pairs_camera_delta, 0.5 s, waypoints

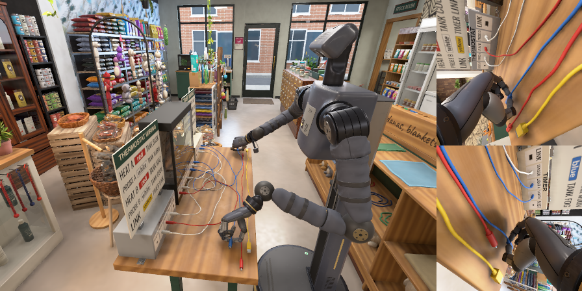R 130 34 1471, -2 46 89, -100 1 -3, 1, tips 18 34 105, 18 58 107, 7 43 73, -10 41 66, -21 39 59. L 43 348 777, -12 96 -24, 98 8 -18, 1, tips 18 -35 106, 19 -58 108, 7 -44 74, -10 -40 66, -22 -39 59. Base. Camera 1526, 0 -91 -41

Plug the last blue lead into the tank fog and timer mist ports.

R: position x=-40 y=-34 z=-31 rotation rx=+0.4 ry=-9.0 rz=-4.1 grip=-1 thumb thumb_x=+1 thumb_y=+9 thumb_z=-5 index index_x=+2 index_y=-8 index_z=-4 middle middle_x=+0 middle_y=+0 middle_z=-5 ring ring_x=+0 ring_y=+0 ring_z=-6 little little_x=+1 little_y=+1 little_z=-5 | L: position x=-32 y=-67 z=+45 rotation rx=-0.2 ry=+9.0 rz=+4.2 grip=-1 thumb thumb_x=+1 thumb_y=-9 thumb_z=-5 index index_x=+1 index_y=+8 index_z=-5 middle middle_x=+0 middle_y=+0 middle_z=-5 ring ring_x=+0 ring_y=+0 ring_z=-5 little little_x=+1 little_y=-1 little_z=-5 | base forward=+0 left=+0 turn_left=-0.1
